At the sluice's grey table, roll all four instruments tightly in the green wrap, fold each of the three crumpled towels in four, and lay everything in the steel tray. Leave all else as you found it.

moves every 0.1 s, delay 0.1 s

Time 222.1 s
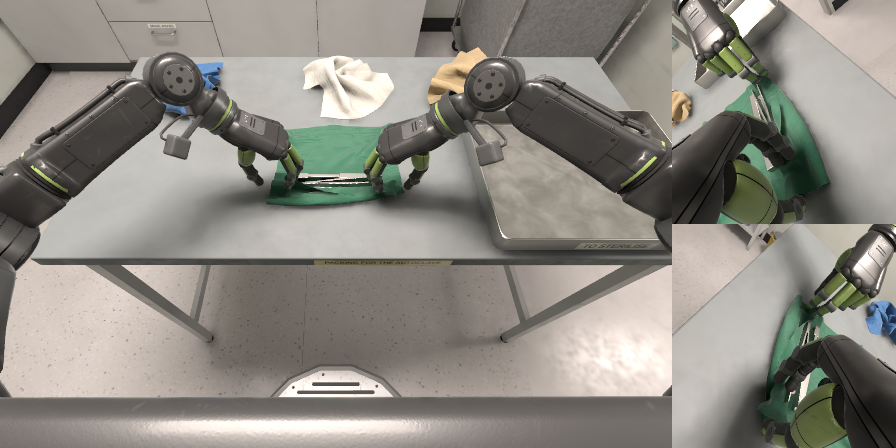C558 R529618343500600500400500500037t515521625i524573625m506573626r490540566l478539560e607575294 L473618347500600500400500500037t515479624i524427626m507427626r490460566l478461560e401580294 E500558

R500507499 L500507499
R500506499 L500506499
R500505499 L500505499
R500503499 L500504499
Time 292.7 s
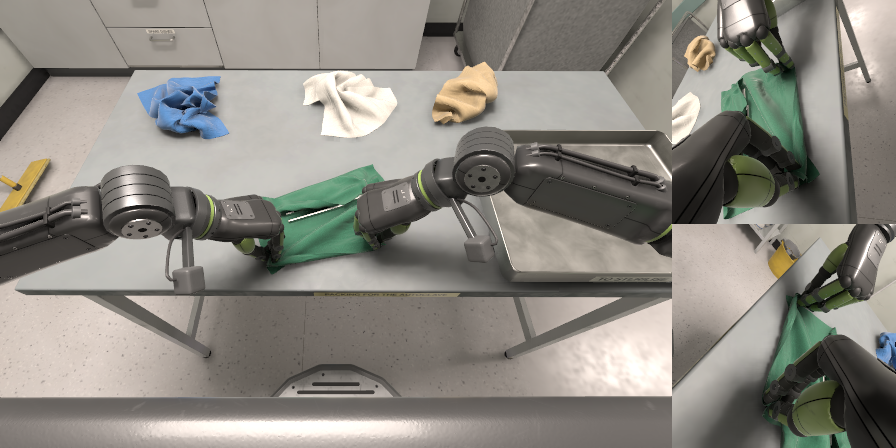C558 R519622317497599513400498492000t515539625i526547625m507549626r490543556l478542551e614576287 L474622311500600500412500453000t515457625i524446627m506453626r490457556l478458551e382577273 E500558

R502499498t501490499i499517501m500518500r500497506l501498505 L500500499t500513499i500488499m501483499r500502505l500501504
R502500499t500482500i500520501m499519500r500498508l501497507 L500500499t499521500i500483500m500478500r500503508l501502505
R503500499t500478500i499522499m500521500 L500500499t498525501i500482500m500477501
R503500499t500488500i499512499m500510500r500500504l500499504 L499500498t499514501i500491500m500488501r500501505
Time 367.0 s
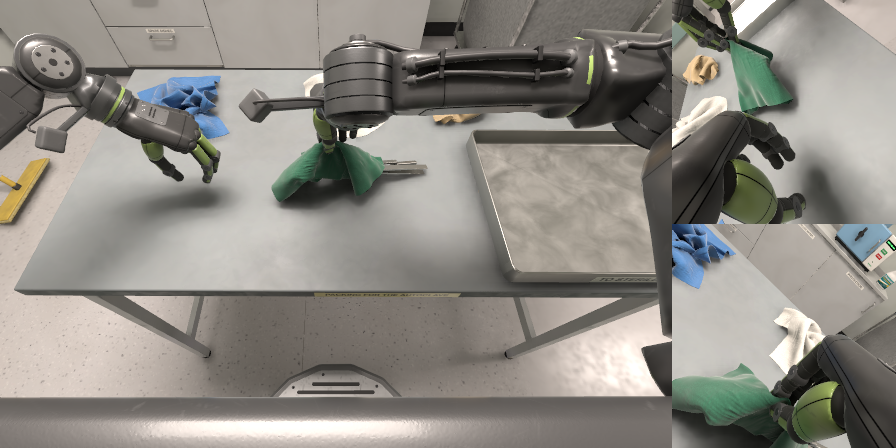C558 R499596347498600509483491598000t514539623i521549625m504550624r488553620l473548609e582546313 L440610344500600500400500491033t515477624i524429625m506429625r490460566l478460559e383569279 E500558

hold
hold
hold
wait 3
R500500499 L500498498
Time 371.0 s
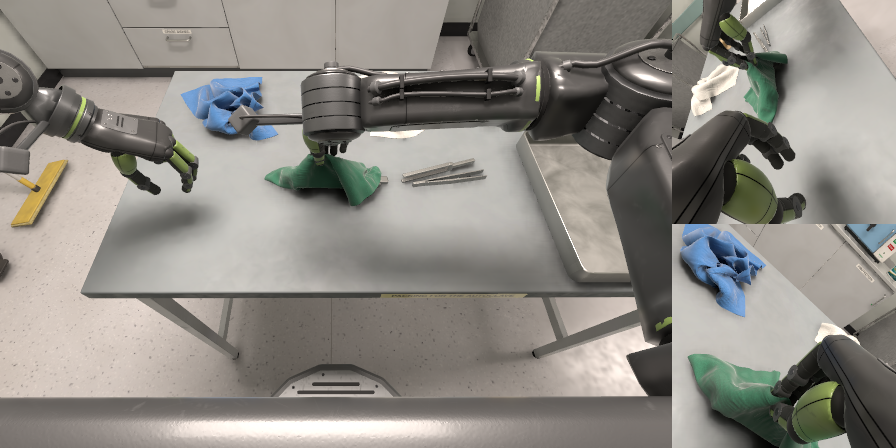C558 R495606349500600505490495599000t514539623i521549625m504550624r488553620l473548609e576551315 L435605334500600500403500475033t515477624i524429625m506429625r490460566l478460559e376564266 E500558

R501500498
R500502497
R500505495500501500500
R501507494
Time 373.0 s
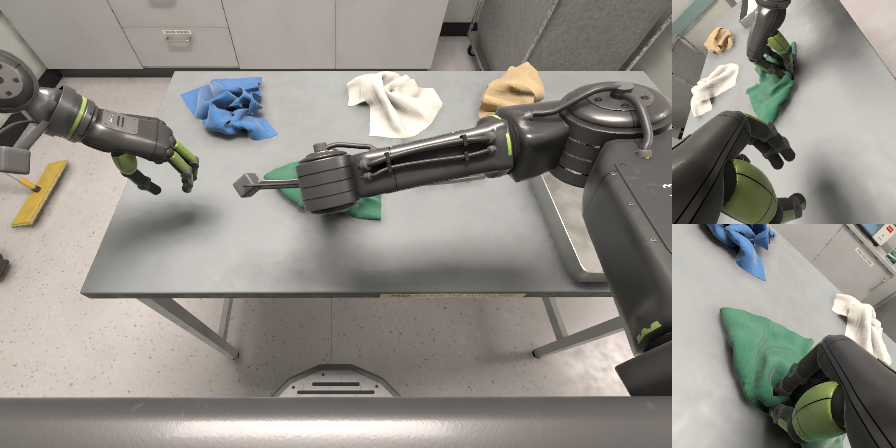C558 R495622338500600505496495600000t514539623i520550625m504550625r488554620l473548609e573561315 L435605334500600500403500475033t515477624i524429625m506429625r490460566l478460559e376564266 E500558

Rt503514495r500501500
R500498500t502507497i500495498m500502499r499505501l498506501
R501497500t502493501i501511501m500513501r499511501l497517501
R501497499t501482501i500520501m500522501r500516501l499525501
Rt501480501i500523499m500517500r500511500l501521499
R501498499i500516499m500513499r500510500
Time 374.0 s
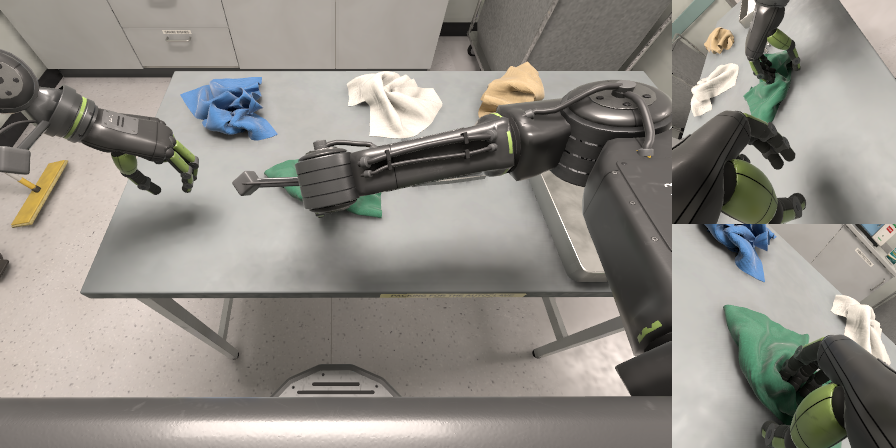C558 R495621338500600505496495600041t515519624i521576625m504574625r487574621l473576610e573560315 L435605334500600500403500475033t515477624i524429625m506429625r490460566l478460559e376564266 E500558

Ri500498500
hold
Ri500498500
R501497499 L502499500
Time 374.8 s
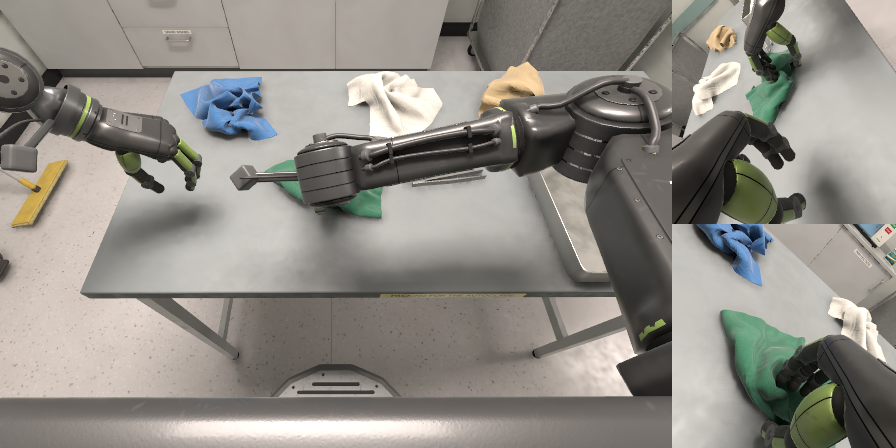C558 R495618338500600505496495600041t515519624i521575625m504574626r487575621l473577610e573559315 L436605336500600500404500473033t515477624i524429625m506429625r490460566l478460559e376564267 E500558

R504480501500498500500 L512498507500497500500
R507483502500494500500 L512498507500497500500
R510487504500491500500e517486497 L512499507501496500500
R514490506500488500500e525488494 L512500508501496500500
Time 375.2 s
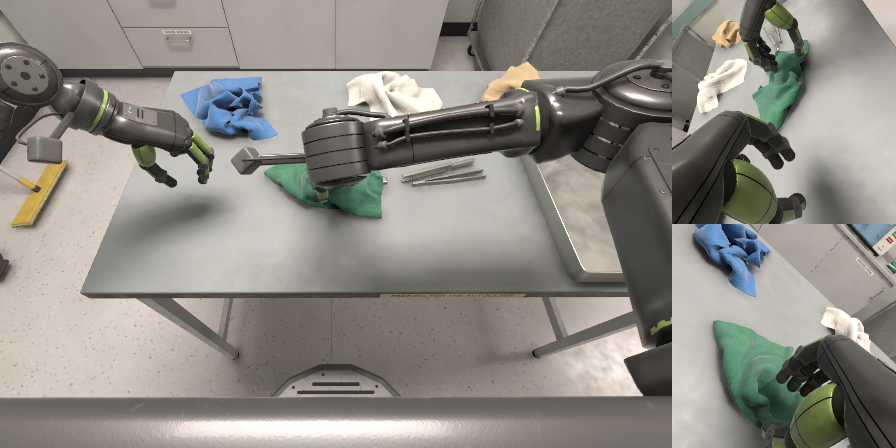C558 R497610339500600505490495599041t515519624i521575625m504574626r487575621l473577610e576555315 L441605339500600500405500468033t515477624i524429625m506429625r490460566l478460559e378566271 E500558

R517493507500485500500 L512499508500497500500
R519495509499483500500 L512498508500496500500
R520497509499483499500 L513500507500496500500
R520496509500483499500 L512499507501497500500
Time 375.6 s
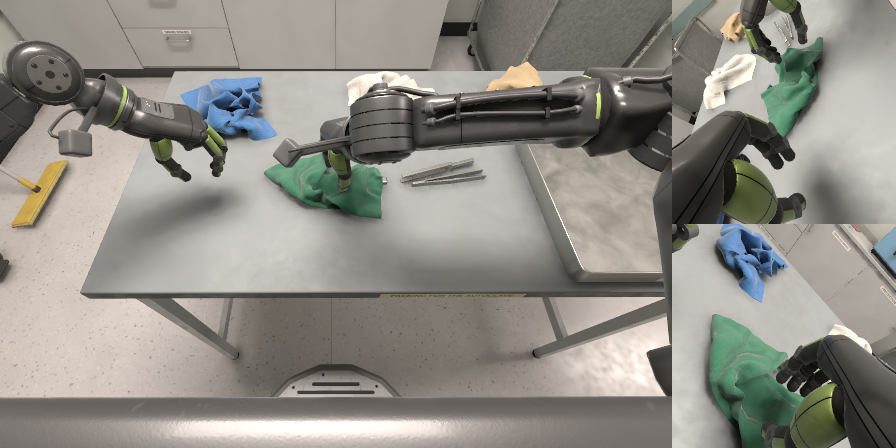C558 R504608343499600503467496594041t515519624i521575625m504574626r487575621l473577610e588551311 L445606343500600499407500463033t515477624i524429625m506429625r490460566l478460559e380567275 E500558

R520496509499482499500 L512499507501497500500
R519496509499482500500 L512499507500496500500
R519496509500483500500 L512499508500496500500
R520496509500483500500e517492489 L511499508500496501500e504502506
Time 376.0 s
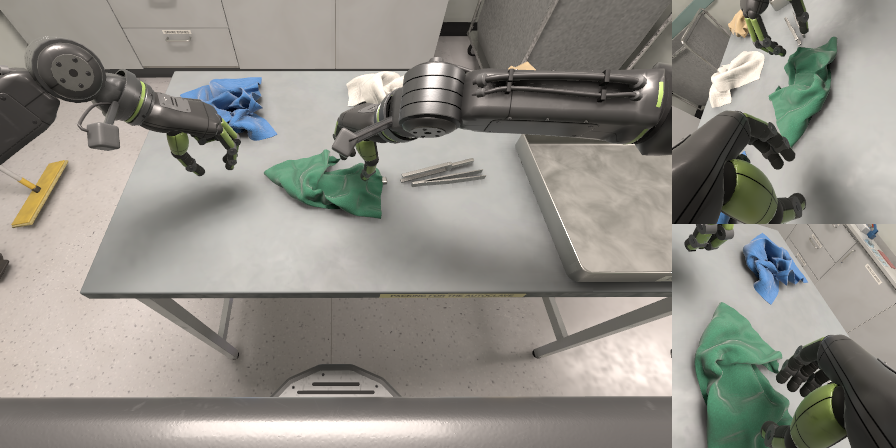C558 R512607347499600502444498583041t515519624i521575625m504574626r487575621l473577610e599549305 L450606346500600500409500458033t515477624i524429625m506429625r490460566l478460559e383568279 E500558

R520496509499483500500 L512499507500497500500
R519496509500483499500 L512499508500497500500
R519496509500483499500 L512500507500497500500
R517496509500484500500 L510500506501497500500
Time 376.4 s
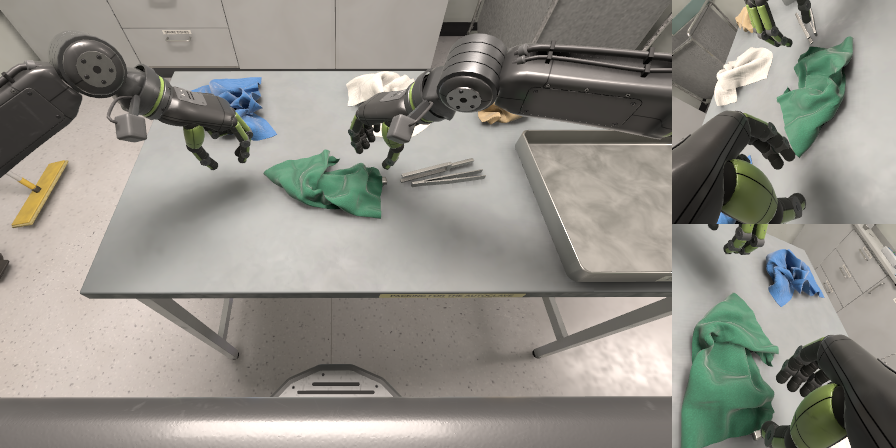C558 R520606351500600501425499566041t515519624i521575625m504574626r487575621l473577610e606547301 L455606350500600500412500453033t515477624i524429625m506429625r490460566l478460559e386569283 E500558

R514496507500486500500 L509499505501497500500
R511497504500490500500 L506499504
R507498502500494500500 L504499502500498500500
R503500500500497499500
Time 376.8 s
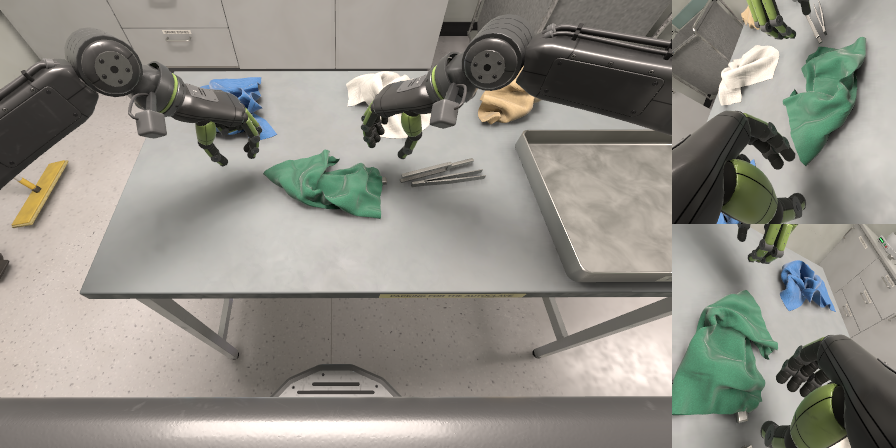C558 R526605354499600500414499551041t515519624i521575625m504574626r487575621l473577610e608548298 L458606353500600500413500450033t515477624i524429625m506429625r490460566l478460559e388570286 E500558

hold
hold
hold
hold
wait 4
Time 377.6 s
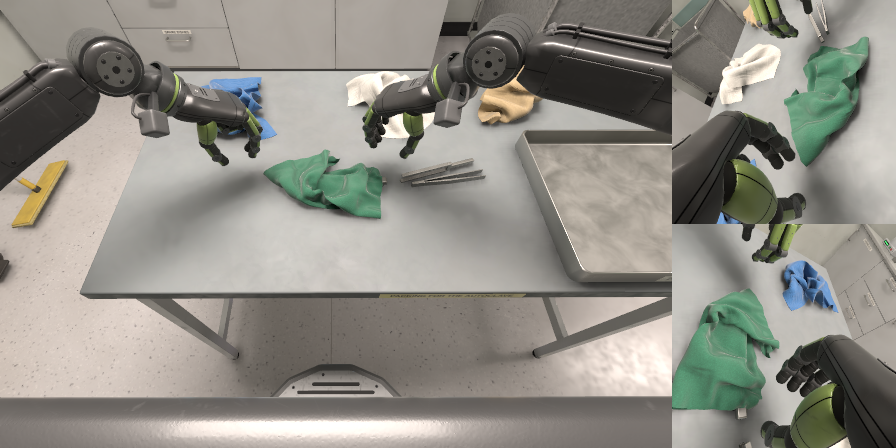C558 R526605354500600500413500550041t515519624i521575625m504574626r487575621l473577610e608548299 L459606353500600500414500449033t515477624i524429625m506429625r490460566l478460559e389570286 E500558

Li500499500
Lt500507501i499491502m499508495
L500499499t500519502i496478502m499522480
Lt500529500i494473500m499524463
Lt500528497i494475496m500516458
Li495486496m500506474
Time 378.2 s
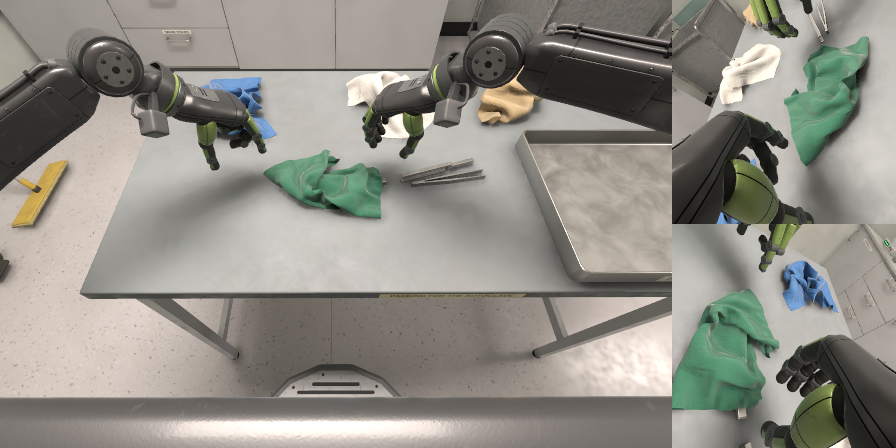C558 R526605354500600500413500550041t515519624i521575625m504574626r487575621l473577610e608548299 L458606353500600500414500449056t515500626i520404627m505454596r490460566l478460559e389570286 E500558

Lm501502487
Lm501501495
R500498499
Ri500501501
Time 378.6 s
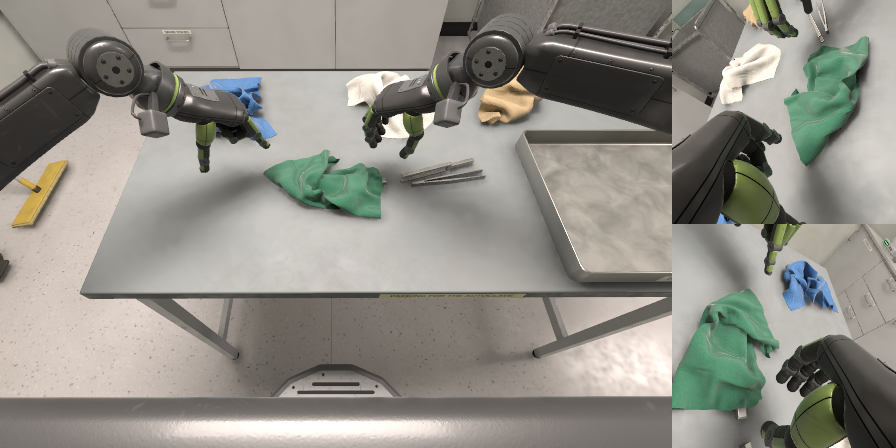C558 R526605354500600500413500550041t515519624i521575625m504574626r487575621l473577610e608548299 L458606353500600500414500449070t515512623i516398625m506457575r490460566l478460559e389570286 E500558

Rt500494501i499508502m500493497r500496499
Rt500483502i497519502m501478481r501482489l502487497
Rt500474500i495526499m502470460r502469470l505471484
Rt500476497i495522496m502480460r502470455l506464463
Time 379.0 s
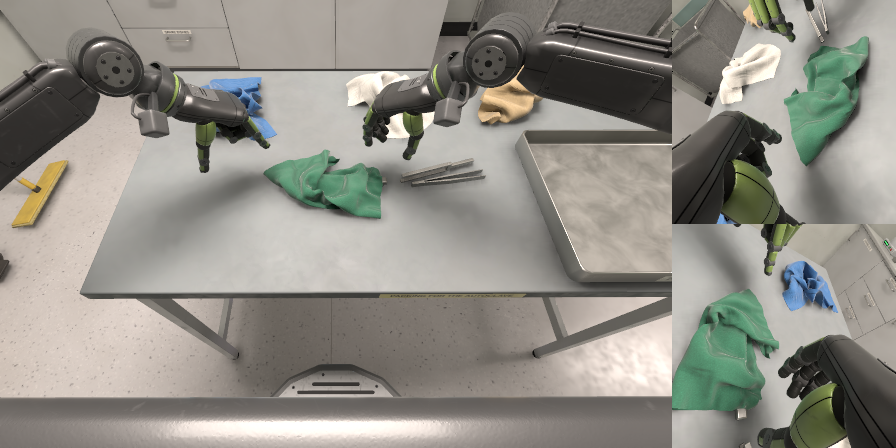C558 R526605354500600500413500550051t515508626i519589628m504558614r488562615l474569608e608548299 L458606353500600500414500449070t515512623i516398625m506457575r490460566l478460559e389570286 E500558

Rt500485497m501493470r502486461l504476458
Rm501499487r501496478
Rm500499494l500500485
Rr500500498l500502495
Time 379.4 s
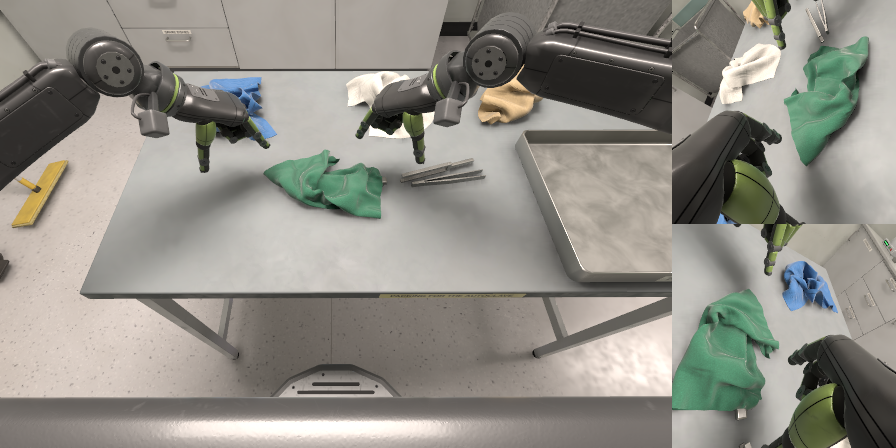C558 R526605354500600500413500550072t515488623i515606624m506544576r490540571l479538565e608548299 L458606353500600500414500449070t515512623i516398625m506457575r490460566l478460559e389570286 E500558

Rt500511501i500485502r500500496l500501496 Lt500485501i499509500
R501499499i500482502m500500499 L503499500500499500500t500483501i499512500
R503500499t500514501i500485501r500500497l500500499 L506499501500498500500t500485501
R506500500t500512500i500489500 L510499503500496500500t500487500i500510500
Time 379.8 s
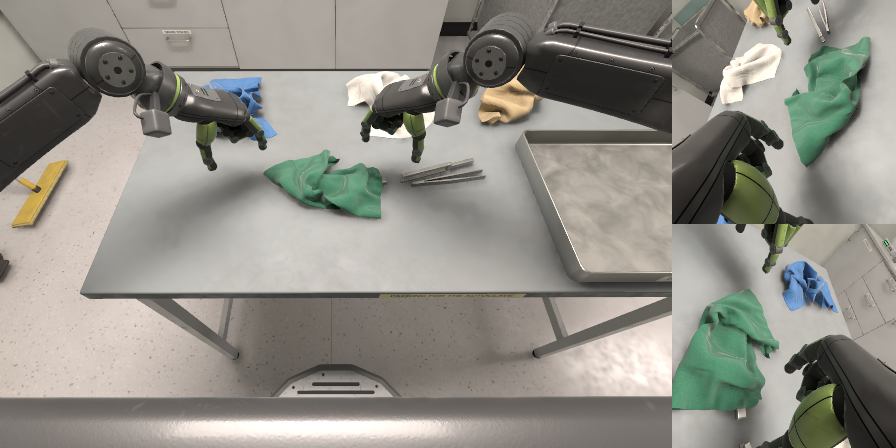C558 R526605354500600500413500550054t515498624i515591626m506543575r490540567l479539559e608548299 L459606353500600500414500449050t515498624i515409625m506457575r490460566l478460559e389570286 E500558

R508499501t500513500i500489500 L514499504500494500500t500486500i500513500
R509499501t500513500i500489500 L518499504500493500500t500487500i500513500
R509500501t500512500i500488500 L519500505500493500500t500489500i500511500
R510500501t500510500i500495500 L519500505500493500500t500491500i500512500
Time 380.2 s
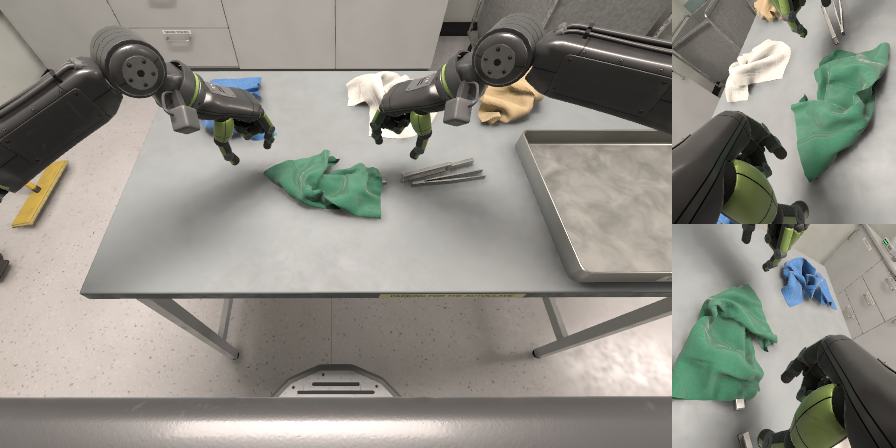C558 R529605355500600500413500550033t515513624i515578626m506543574r490540566l479539560e610549297 L466607355500600500419500441028t515483624i515423625m506457575r490460566l478460559e392571290 E500558

R510499501t500509500i500494500 L519500505501492500500t500492500i500511500
R509499501t500500499i500495499 L519499505501492500500t500493500i500506500
R509499501t501509498i501484497m500500498r500500498l500500498 L519499505500492500500t500497500i500504500
R510500501t500501500i500498500m500501500r500501500l501500500 L519500505500492500500i500501500
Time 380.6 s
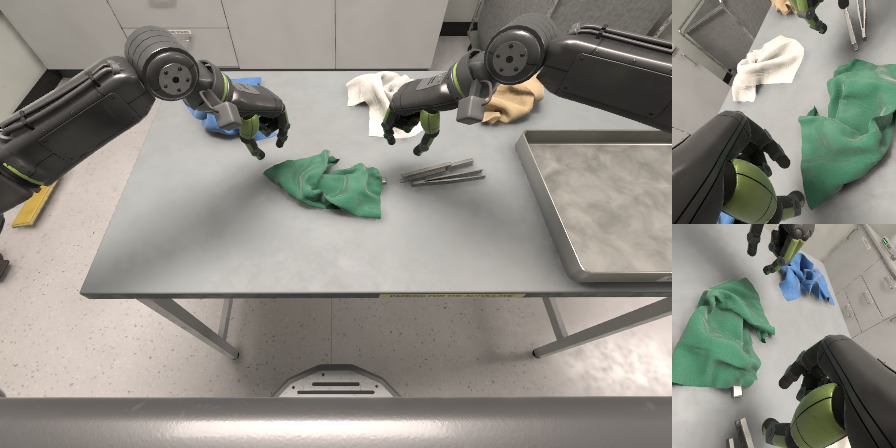C558 R533605356500600500413500550021t515521624i515570625m506543574r490540566l479539560e612549296 L474607358500600500427500432014t515474624i515433626m506457575r490460566l478460559e397572294 E500558

R510500501t501513498i501490498m500500499r500500499l500500499e503499498 L519500505500492500500t501496499i501507499m500500499
R509500501t500499501i499506501m500500501r500500501l500500501e503499498 L518500505500492500500t500498500i500501500
R509499501m500500501e503500498 L518500506500492500500
R509500501e503501497 L519501505500492500500
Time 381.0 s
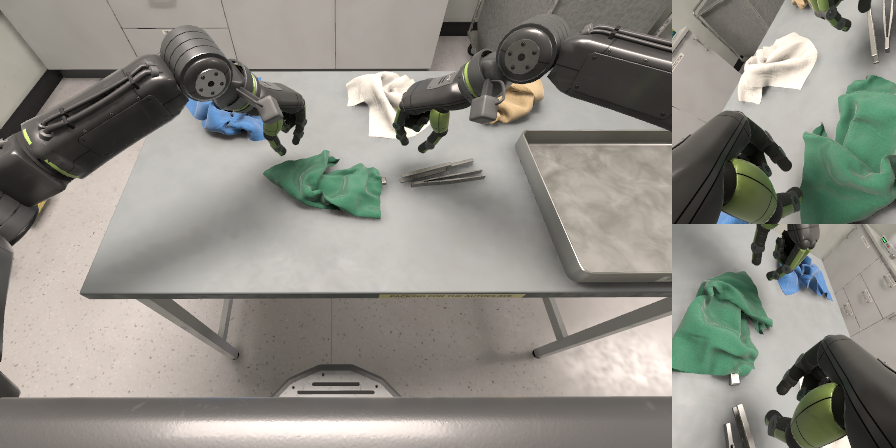C558 R537606357500600500413500550009t515529623i516562624m506543573r490540565l479539559e613549294 L481607360500600500434500425009t515471624i516437625m507457574r490460566l478460559e404573299 E500558

R509499501 L519501505501492500500
R509499501 L518504505501493500500
R509499501 L517506505500494500500
R509500501 L517508504500494500500
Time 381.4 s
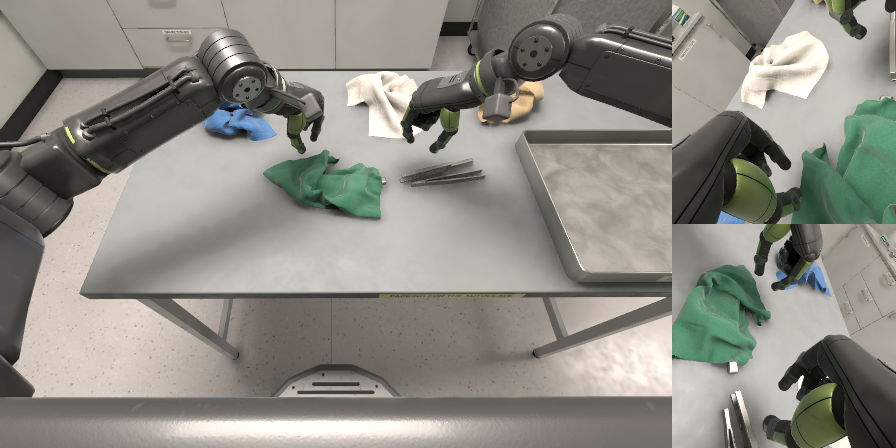C558 R541606358500600500413500550017t515524624i515569625m506544574r490540566l478539559e614550293 L490609363500600500444500417010t515472624i515435626m507457574r490460566l478460559e411574304 E500558

R509500501 L517509504500493500500e517501508
R508499501 L516509504500494500500e517502507
R508499501 L515508504501494500500
R507499501 L514508503501495500500
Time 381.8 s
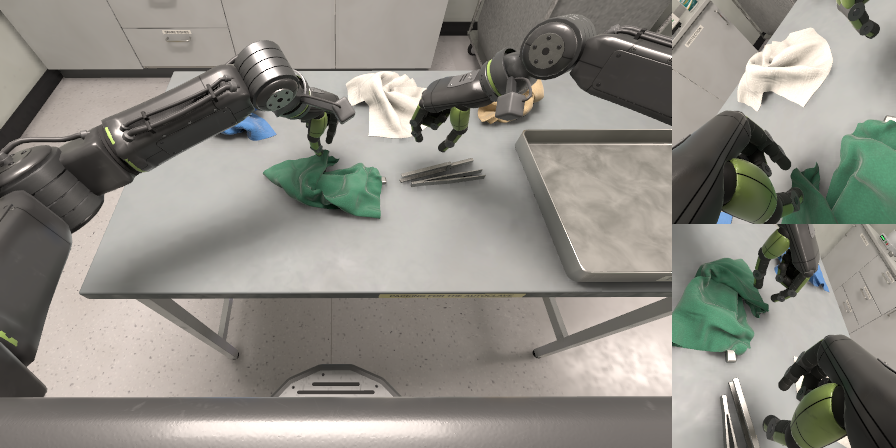C558 R545606359500600500413500550017t515524624i515569625m506544574r490540566l478539559e616550291 L497613366500600500453500412010t515472624i515435626m507457574r490460566l478460559e419575307 E500558

R506499500 L511507502500496500500
R504499500 L507504501500497500500
L504502500
hold
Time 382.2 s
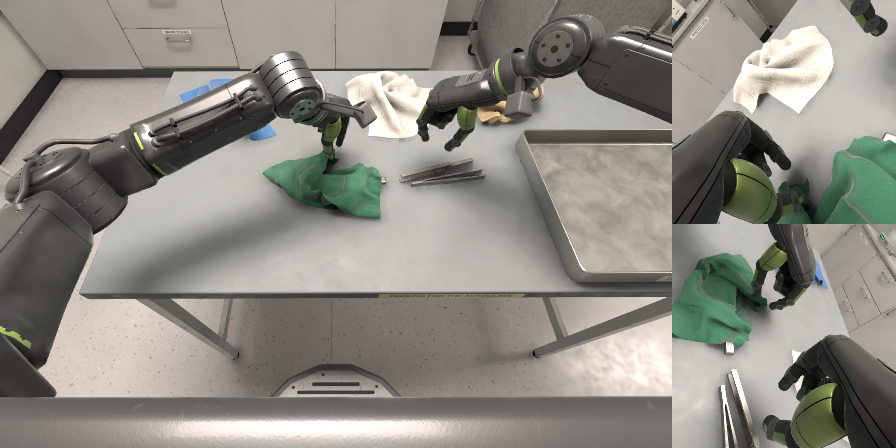C558 R548606359500600500413500550017t515524624i515569625m506544574r490540566l478539559e617551290 L502616367500600500458500409010t515472624i515435626m507457574r490460566l478460559e424577308 E500558

R499498499
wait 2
R499499499
hold
R498499499
L498499500
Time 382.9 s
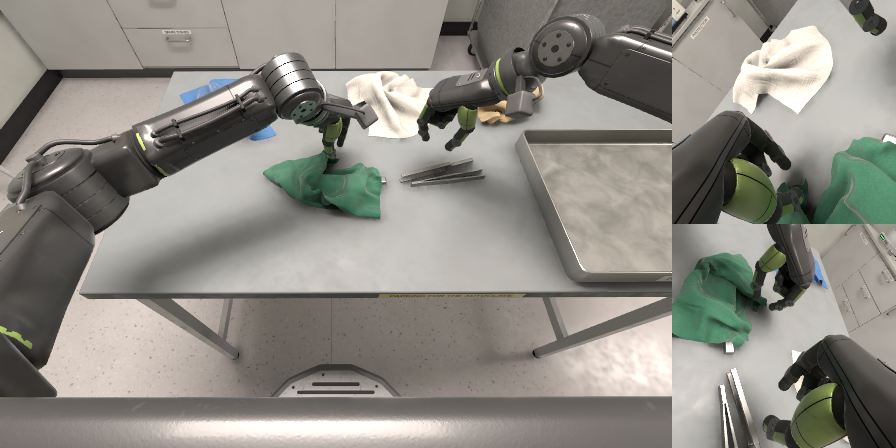C558 R548606359500600500413500550017t515524624i515569625m506544574r490540566l478539559e617551290 L502616367500600500458500409010t515472624i515435626m507457574r490460566l478460559e425577308 E500558

hold
hold
hold
L499500498500497500500
L498503498500494500500
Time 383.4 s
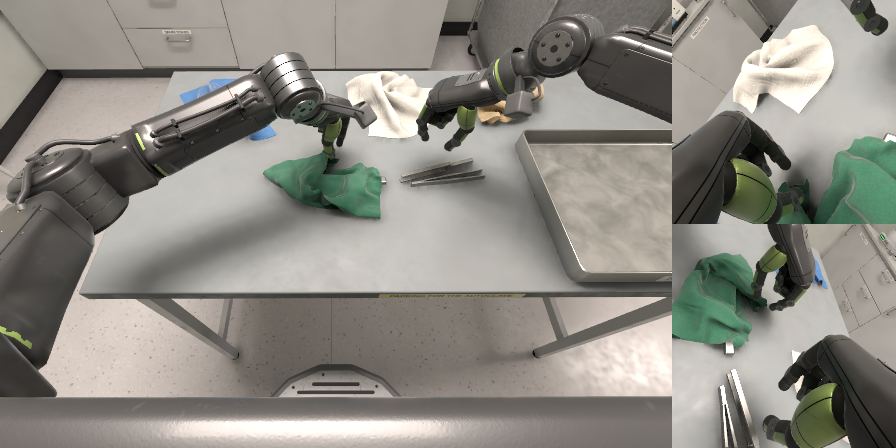C558 R548606359500600500413500550017t515524624i515569625m506544574r490540566l478539559e617551290 L502617367500600500458500409010t515472624i515435626m507457574r490460566l478460559e425577308 E500558

L498508499500492500500
L498511499500490500500
L498511499500492500500
L498511499500495500500
